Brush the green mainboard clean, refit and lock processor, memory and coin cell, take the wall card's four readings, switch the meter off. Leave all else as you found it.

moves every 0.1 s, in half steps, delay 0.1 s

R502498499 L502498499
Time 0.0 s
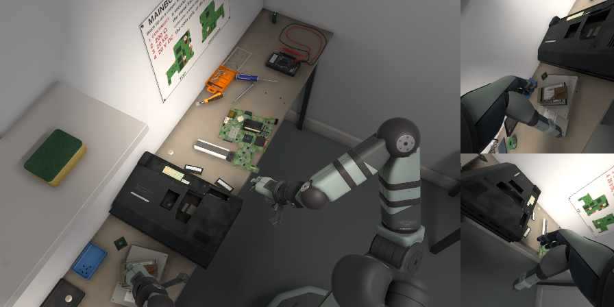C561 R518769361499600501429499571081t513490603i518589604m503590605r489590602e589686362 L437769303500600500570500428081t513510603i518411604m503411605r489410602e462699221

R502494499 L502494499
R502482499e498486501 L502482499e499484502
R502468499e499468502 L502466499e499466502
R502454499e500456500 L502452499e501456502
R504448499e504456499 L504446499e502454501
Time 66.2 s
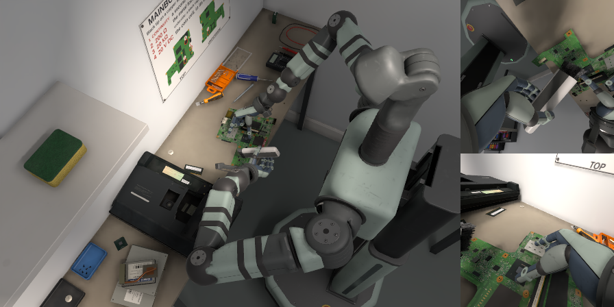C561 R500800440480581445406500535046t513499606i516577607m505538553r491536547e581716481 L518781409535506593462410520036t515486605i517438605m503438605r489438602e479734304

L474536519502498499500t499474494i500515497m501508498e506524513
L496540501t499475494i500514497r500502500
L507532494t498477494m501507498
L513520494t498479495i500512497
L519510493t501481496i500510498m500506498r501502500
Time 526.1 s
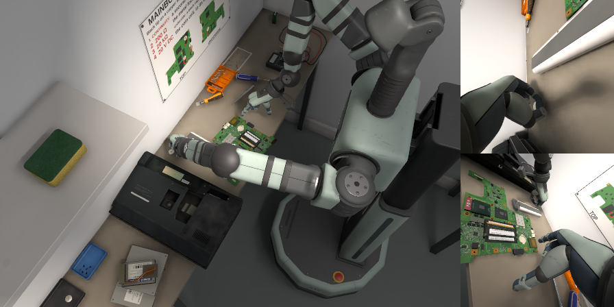C561 R515789453491600496401491492060t512490603i513589604m505536562r491534556e554679484 L444803423463593493520500402000t514467590i516458591m506462553r492464547e495709362

L522492498500498500500
L512474499503494495500i501504498m500500499
L502460499506486490500t500498499i500502499m500500501r500500501
L494466502509470481500i500501499m500501502r500501502
R502500499 L490478503514458474500m500501503
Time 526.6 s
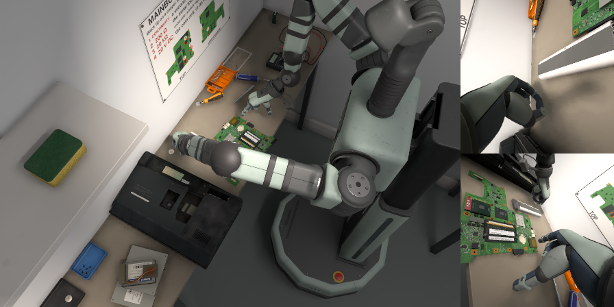C561 R515789453491600496401491492060t512490603i513589604m505536562r491534556e554679484 L448798423468595492528502404000t514467590i516458591m506462553r492464547e495703360

L490486501516452469500t501498499m500501503r500501502
L492488500516452469500r500500502
L492488500516458473500t501499499e495518489
L494490500511466478500r500500501
L498494499507482488500
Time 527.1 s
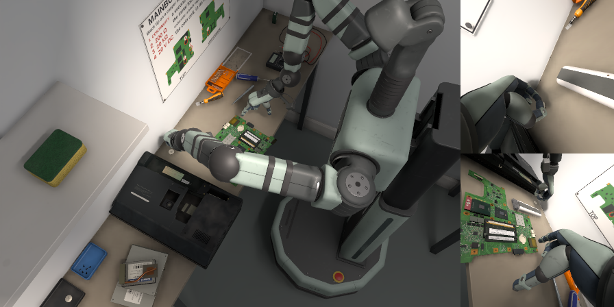C561 R515790453491600496401491492060t512490603i513589604m505536562r491534556e554679484 L446795424497600499564501423000t515467590i516457591m506463556r492465550e495704358

hold
L502498499500500500500
hold
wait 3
Lt500501500i500498500m500500502r500500501
Lt500508501i499489501m499499503r500501503
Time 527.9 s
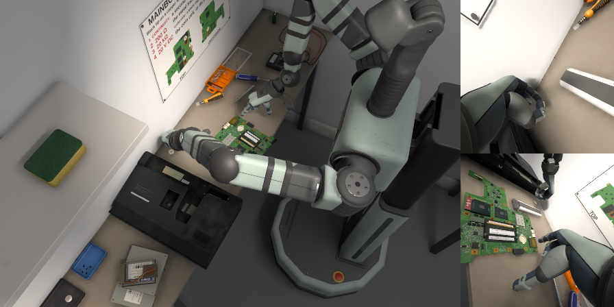C561 R515790453491600496401491492060t512490603i513589604m505536562r491534556e554679484 L446795424500600500568500426000t515467590i516457591m506463557r492465551e494705357

Lt499514502i498483501m499499503r500501504
Lt499514501i498484501m500499503r500501504
Lm500500502
Lm500501503
Lt500501500i500499500m500501502
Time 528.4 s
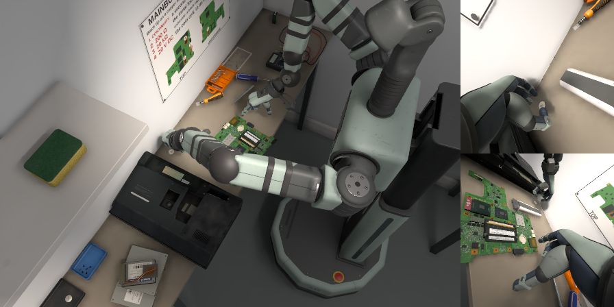C561 R515790453491600496401491492060t512490603i513589604m505536562r491534556e554679484 L446795424500600500568500426019t514482591i514439592m505463561r492467555e494705357

hold
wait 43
L494502500495518512500
L485508500489536522500
L481510499485548529500
L479512499484552531500
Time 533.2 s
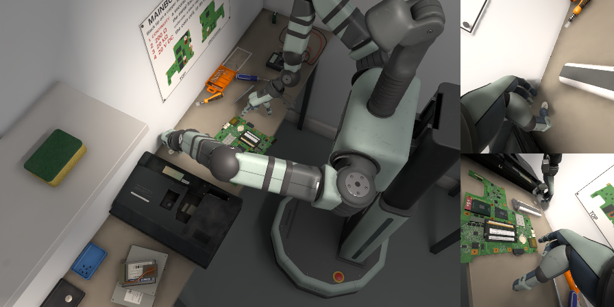C561 R515790453491600496401491492060t512490603i513589604m505536562r491534556e554679484 L443796424490599496554502416019t514482591i514439592m505464563r492467556e494706358

L479510499484550531500
L483510498486542526500
L491504498492526515500
hold
hold
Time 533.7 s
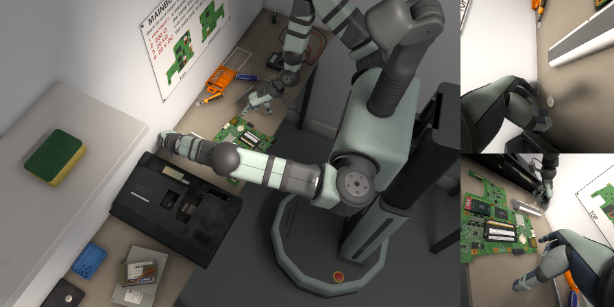C561 R515790453491600496401491492060t512490603i513589604m505536562r491534556e554679484 L438798424467594492522500402019t514482591i514439592m505464563r492467556e495708362

hold
hold
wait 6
L502516499
L502532499
L503534497
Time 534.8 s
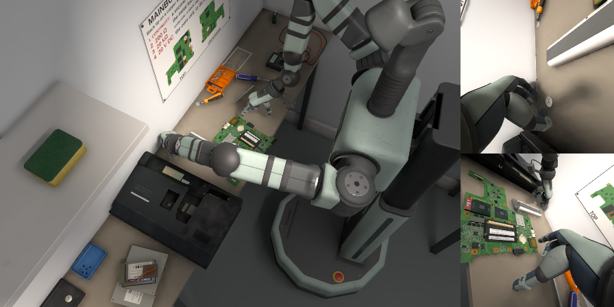C561 R515790453491600496401491492060t512490603i513589604m505536562r491534556e554679484 L438800424467594492522500402019t514482591i514439592m505464563r492467556e495709362

L503526497
L504514499
hold
hold
Lt501500500
Li500500501
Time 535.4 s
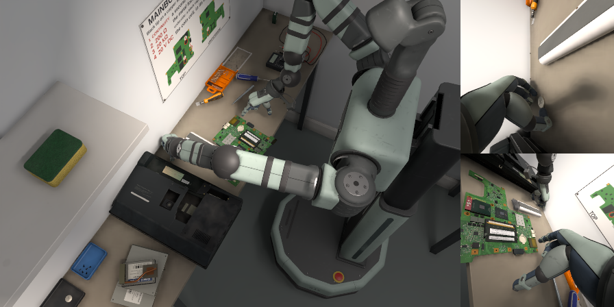C561 R515790453491600496401491492060t512490603i513589604m505536562r491534556e553679484 L438804424467594493522501402018t513482590i514439591m505464563r492467556e495713363

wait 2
L503504497t501498500i500501501
L503502497t501495500i500504501
hold
Li500505500
Lt500498500i500505500
Li501505500
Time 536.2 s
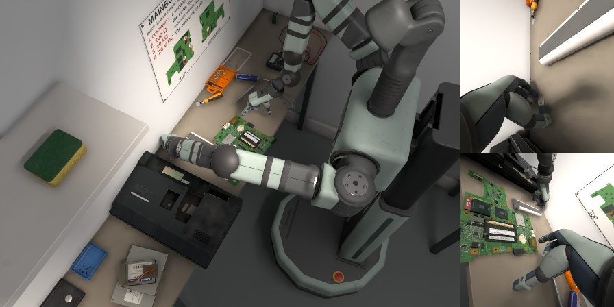C561 R515790453491600496401491492060t512490603i513589604m505536562r491534556e554679484 L438804424467594493522500402011t514477590i514444591m505464563r492467556e495713363

Lt500498500i500504500
Lt500498500i500504501
Lt500497500i500504501
Lt500500499i500501500
Lt500497498i500502498m500500498r500500498
Lm500500497
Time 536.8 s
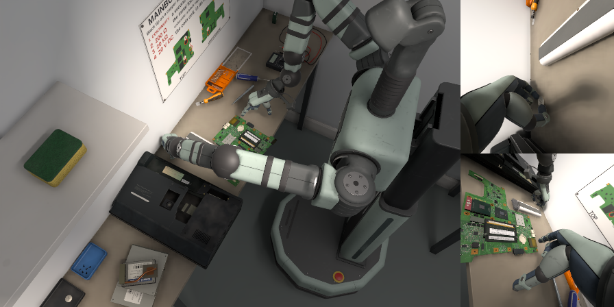C561 R515790453491600496401491492060t512490603i513589604m505536562r491534556e554679484 L438804424467594493522500402008t514476591i515448592m505464563r492467556e495713363

Lt501496499i501504499r500500497
Lm500500497
Lm500500497r500500498
L503502497r500500498
Lm500500497r500500498
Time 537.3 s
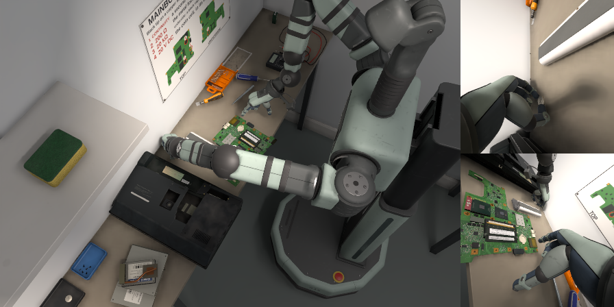C561 R515790453491600496401491492060t512490603i513589604m505536562r491534556e554679484 L438804424467594493522500402007t514475590i515448591m505463558r492466552e495713363

hold
Lm500500498r500499498
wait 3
Lm500499499r500499499
L505502497
L511502495
L517502495499498498500
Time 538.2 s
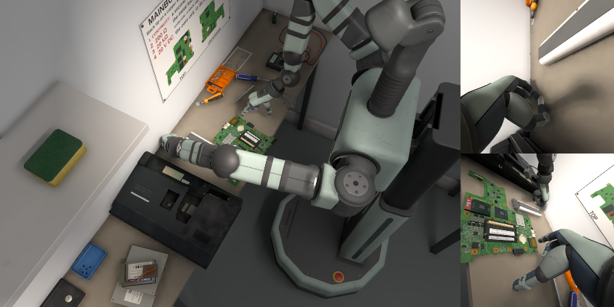C561 R515790453491600496401491492060t512490603i513589604m505536562r491534556e554679484 L438804424467594493522500402008t514475590i515448591m505463554r492465548e495713363

L519502495500496494500
L518502497503492489500
L517502495506488484500
L517502495505484480500
L517502495507484480500
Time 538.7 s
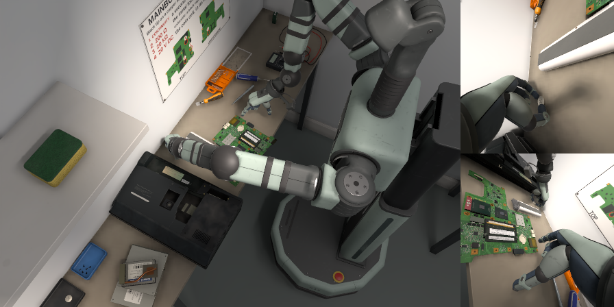C561 R515790453491600496401491492060t512490603i513589604m505536562r491534556e554679484 L442804423476597493529501404008t514475590i515448591m505462554r492465548e495711362

L517502495507484480500
L517502495507484480500
L517502495509484479500
L517502495509484481500
L515502496506486484500
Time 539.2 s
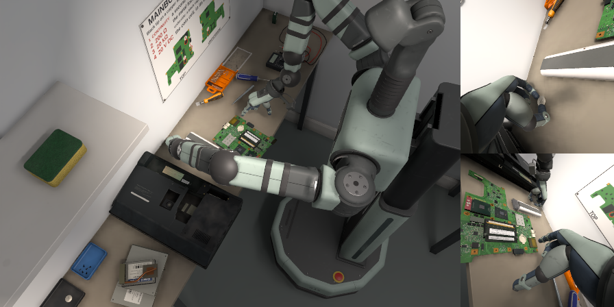C561 R515790453491600496401491492060t512490603i513589604m505536562r491534556e554679484 L446804423495600498542501409008t515475590i515448591m505462554r492465548e494712359

hold
L505502497501498498500
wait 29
L503500497t500497499
Lt500499500i500502500
Lt500501500i500499500
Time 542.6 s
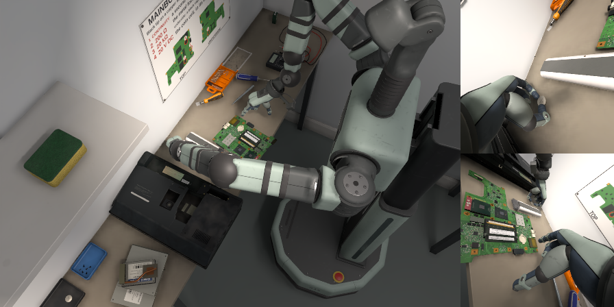C561 R515790453491600496401491492060t512490603i513589604m505536562r491534556e554679484 L448804423500600500546500411008t515475590i515448591m505462554r492465548e494712357

hold
L504500501t500501500i500498500
L507498502t500502500
L507500502t500503500i500497500
L504502501t500503500i500496500
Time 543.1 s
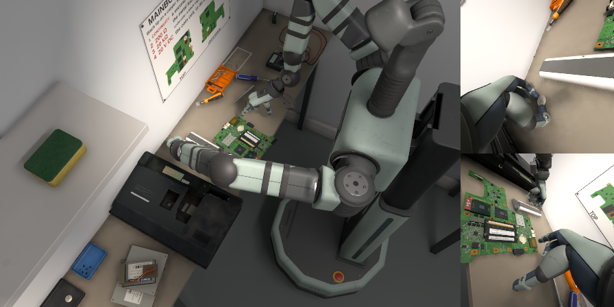C561 R515790453491600496401491492060t512490603i513589604m505536562r491534556e554679484 L448804423500600500546500411010t515477590i515447591m505462554r492465548e494712357

hold
Li499496500
Li499497501
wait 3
Lt500501501
hold
Lt499500501m500501508r500502507
Lt500496500i500503501
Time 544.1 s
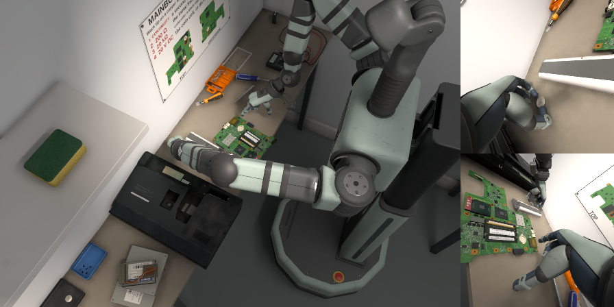C561 R515790453491600496401491492060t512490603i513589604m505536562r491534556e554679484 L449804423500600500546500411014t514479590i515443591m505463554r492465548e494712357

Lt500495500i500504501
hold
Lt500497500i500504501
Li500504500
Lt500502500i500501500
Lt500499498i500503498m500500499r500499499
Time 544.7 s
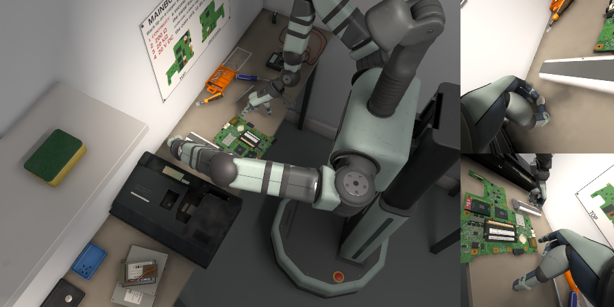C561 R515790453491600496401491492060t512490603i513589604m505536562r491534556e554679484 L448804424500600500546501411007t514475591i515447592m505464562r492467555e494712357

Lm500500497r500500497
Lt501496499i501503499
Lm500500497r500500498
Lm500500497r500500498
Lr500500498
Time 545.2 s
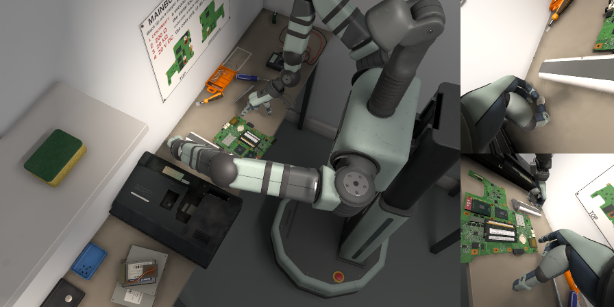C561 R515790453491600496401491492060t512490603i513589604m505536562r491534556e554679484 L449804423500600500546500411007t514475590i515447591m505463559r492466552e494712357

Lm500500498r500500498
hold
hold
Lm500499499r500499499
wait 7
R506502507501484502500 L501498498
R513504517500466506500 L501494498
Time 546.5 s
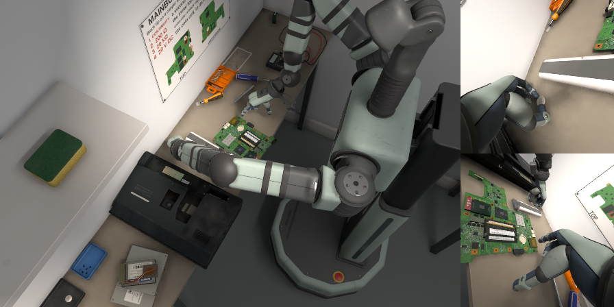C561 R515790453491600496401491492060t512490603i513589604m505536562r491534556e554679484 L448804423500600500546500411008t515475590i515447591m505462555r492465549e494712357

R520506528499448511500 L502490499
R523506533499438513500 L502486501i500503499
R520506528501442510500 L502482499t500498500i500502500
R515504519500456508500 L501482498m500501501r500500501e498498494
R508502508499476504500 L501488498t500498499
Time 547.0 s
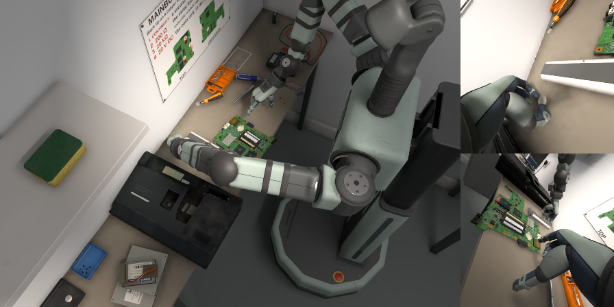C561 R519791460487599491414484452060t512490603i513589604m505536562r491534556e565686499 L449802423500600500546500411007t515475590i515448591m505462555r492465549e494710357

R505500503501492502500 Li500503499
hold
hold
hold
hold
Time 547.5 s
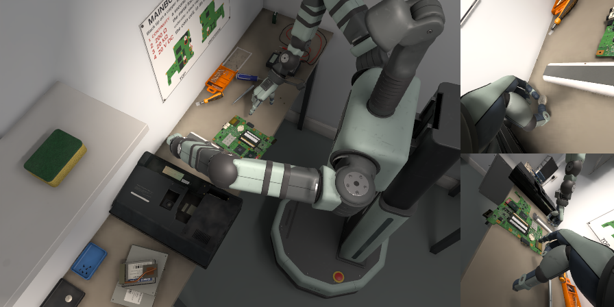C561 R520792461486598490420482443060t512490603i513589604m505536562r491534556e567687500 L449801423500600500546500411007t515475591i515449592m505463556r492465550e494710356

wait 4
L501498498
L501502498
L501508498
L501514498
L501516498
L501512498
L502506499
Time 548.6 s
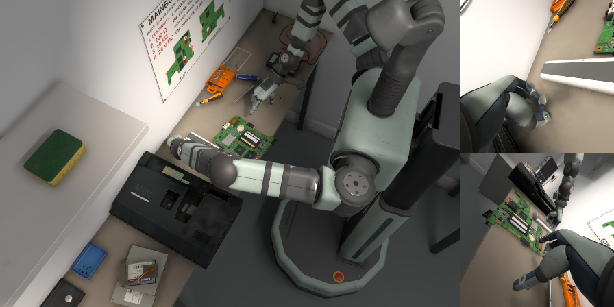C561 R520792461486598490420482443060t512490603i513589604m505536562r491534556e567687500 L449803423500600500546500411007t515475591i515449592m505463556r492465550e494712356

hold
hold
Lt501496499
hold
Lt500498500i500501500
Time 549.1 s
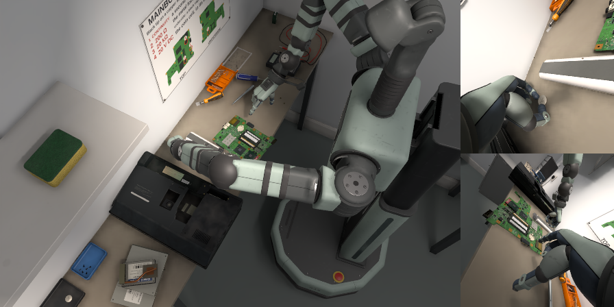C561 R520792461486598490420482443060t512490603i513589604m505536562r491534556e567687500 L448804423500600500546500411007t515475591i515449591m505463556r492465550e494712356

Lt500501500i500499500
hold
Lt500502500
Li500498500
Lt500503500i500497500
Lt499507500i499492500m500500501r500500501
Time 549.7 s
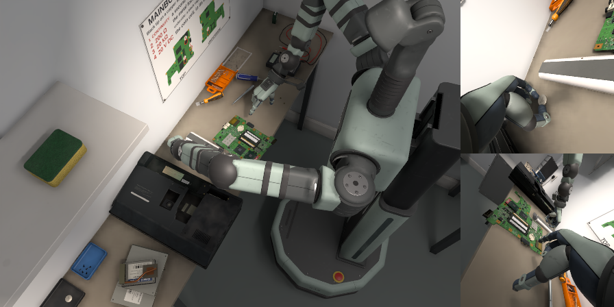C561 R520792461486598490420482443060t512490603i513589604m505536562r491534556e567687500 L449804423500600500546500411009t515477590i515447591m505463556r492465550e494712356

Lt499508500i499490500m500500503r500501503
Lt499504500i498491500m500500505r500501504
Li499494500
Lt500498500i499499501m500500504r500500503
Li500503500m500500501r500500501
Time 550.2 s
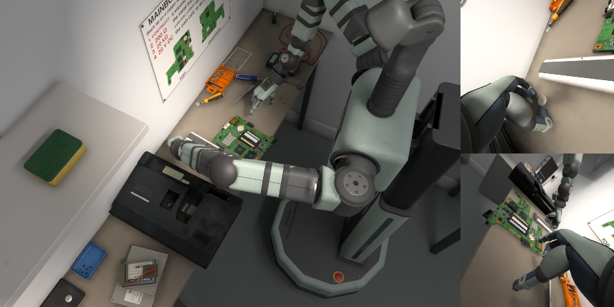C561 R520792461486598490420482443060t512490603i513589604m505536562r491534556e567687500 L449804423500600500546500411020t514483590i514437591m505464561r492466554e494712356

Lt500496499i501506499m500500498r500500498
Lt500496499
Lt500496499i500504499m500500497
L501498498t500502501i499498502m500500502r500500502
hold
L501498496
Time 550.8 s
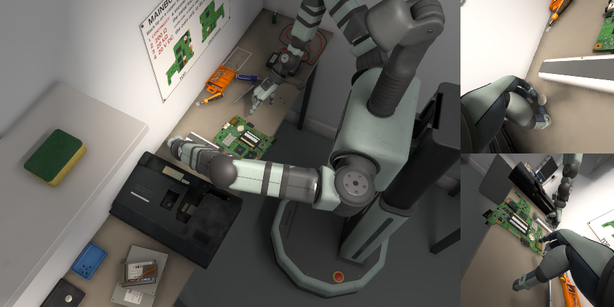C561 R520792461486598490420482443060t512490603i513589604m505536562r491534556e567687500 L449804423500600500546500411014t514479590i514442591m505464560r492466554e494712356

Lr500500501
Li500498500m500500501
hold
Li500498500
hold
hold
hold
Li499499501
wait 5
L501498498
L502494499
L509494504
